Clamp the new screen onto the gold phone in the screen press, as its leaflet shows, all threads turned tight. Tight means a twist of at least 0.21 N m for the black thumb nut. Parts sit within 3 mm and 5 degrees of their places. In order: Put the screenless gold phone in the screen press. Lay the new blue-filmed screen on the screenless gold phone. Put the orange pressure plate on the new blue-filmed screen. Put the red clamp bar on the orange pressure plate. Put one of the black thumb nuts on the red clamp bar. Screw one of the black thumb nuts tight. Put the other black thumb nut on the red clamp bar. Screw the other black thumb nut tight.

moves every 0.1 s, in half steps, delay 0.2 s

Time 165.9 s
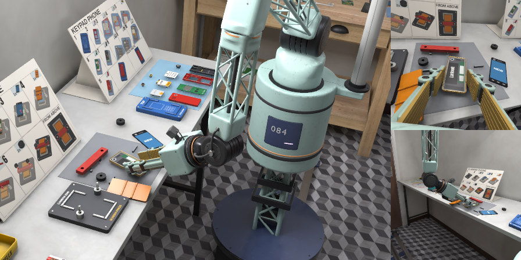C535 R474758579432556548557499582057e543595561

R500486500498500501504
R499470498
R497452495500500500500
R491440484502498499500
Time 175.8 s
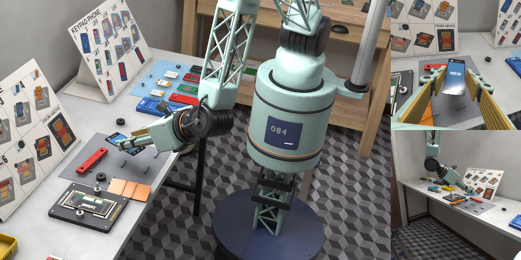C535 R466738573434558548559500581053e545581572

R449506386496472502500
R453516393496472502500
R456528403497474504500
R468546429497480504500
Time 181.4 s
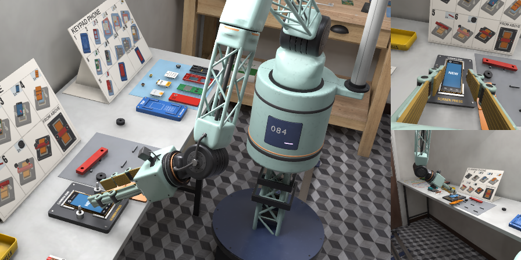C535 R453751532423558527533499594061e544598558

R500514500
R502512499
R500508500
hold
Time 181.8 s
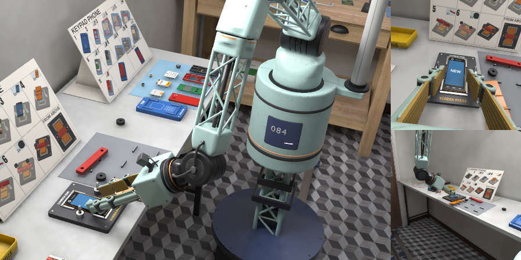C535 R453755532423558526532500595061e543601557

hold
hold
R501500502
R502500504
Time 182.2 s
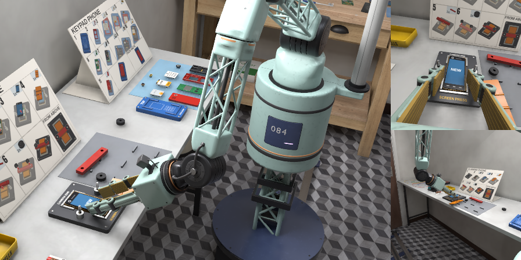C535 R453755532423558526532500595061e543601556

R502500504
R502500504
R502500504
R500500504
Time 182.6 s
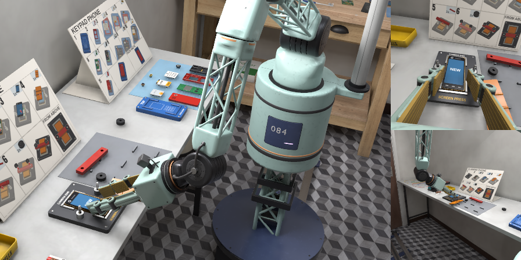C535 R453755533423558526532500595061e543600557

hold
hold
R502500499
R501500497
hold
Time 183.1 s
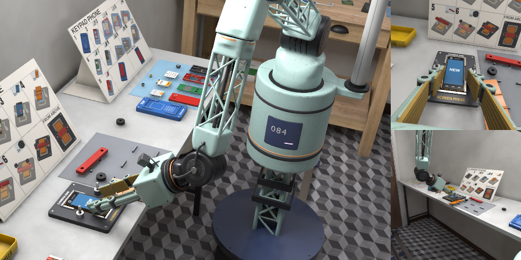C535 R454755533423558526532500595061e543600557

R499500498
R499500498
hold
hold
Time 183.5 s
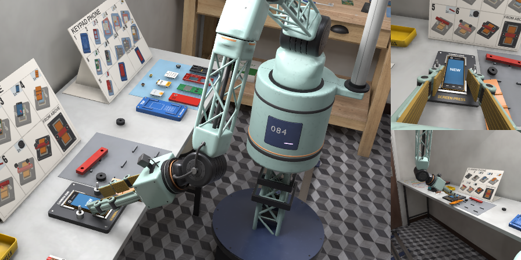C535 R454755533423558526532500595061e543600557

hold
R502486499
R509472500
R523462505504498500500
R541462512510496497500
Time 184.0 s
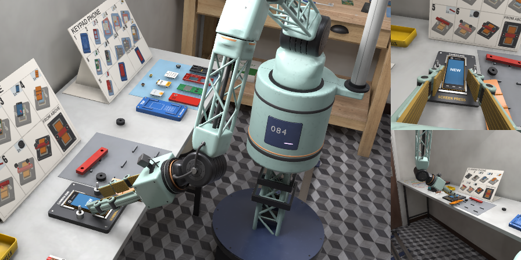C535 R454753532422558526532500595061e544598558

R561470524518496495500
R575484537524496494500
R574500539525496496500
R567508539523496497500
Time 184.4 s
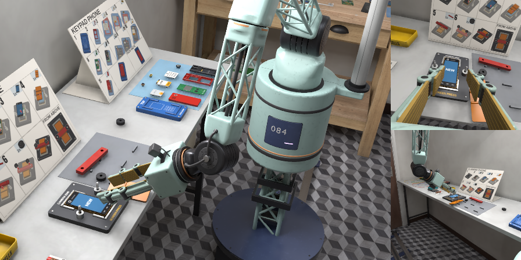C535 R464746537423557528528491596061e552591559

R552514533521498497500
R540516528518500499500
R522520520
R508518511504502500500
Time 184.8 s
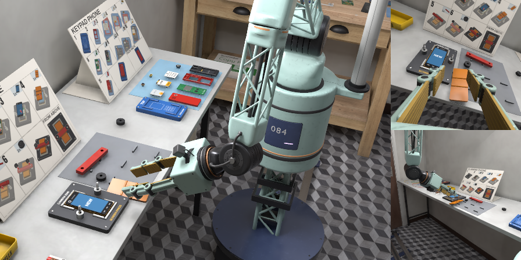C535 R478748545422554533523476594061e559593555

R499512507
R499504503502502499500
R500500500
hold
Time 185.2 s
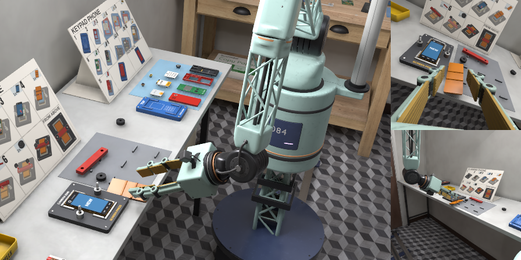C535 R479751547422552535524473593061e559595553

R500502500
R497510504
R495520507
R491528509
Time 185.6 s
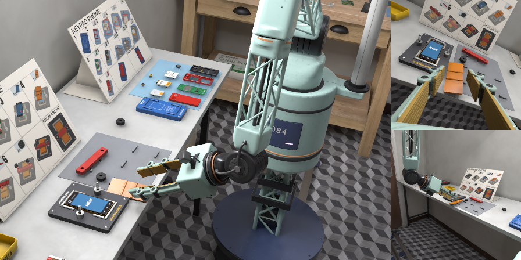C535 R479751547422552535524472593061e558596553

R493528508
R498522508
R499516507
R499508503
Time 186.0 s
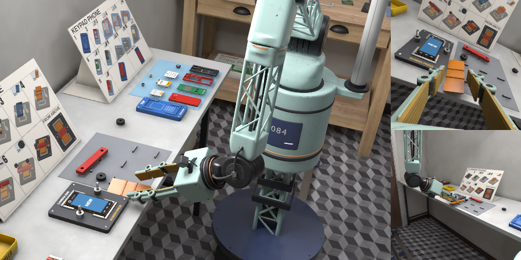C535 R478757549422552536524472593061e556600551

hold
hold
R500500500500500500488
hold
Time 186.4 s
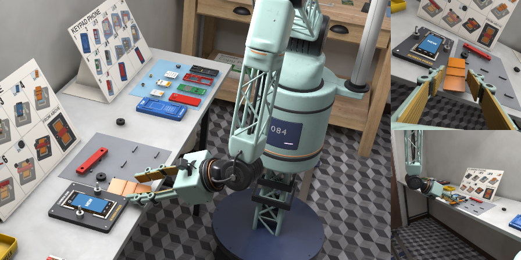C535 R478758549422552536524472593061e556601551

hold
hold
hold
R500500500500500500493
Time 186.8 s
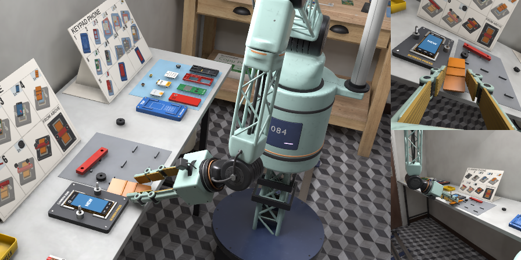C535 R478758550422552536524472593053e556601550

R500500500500500500504
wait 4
R503486501
R503470501
R501450502499500498500
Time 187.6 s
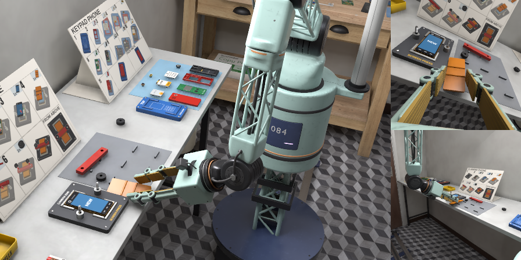C535 R478758550422552536524472593053e556600551

R496440497497502499500
R482436487494504501500
R461444474488504502500
R436466462482506505500
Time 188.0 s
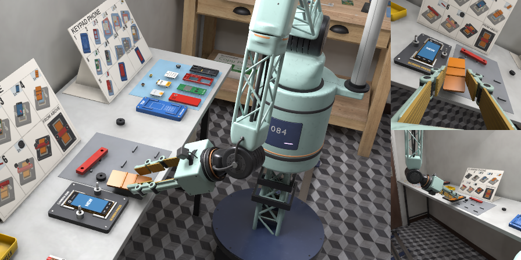C535 R477747549423553534524474594053e558589558

R420486450477506508500
R417506447476504511500
R428518455479500511500
R447530465483498511500
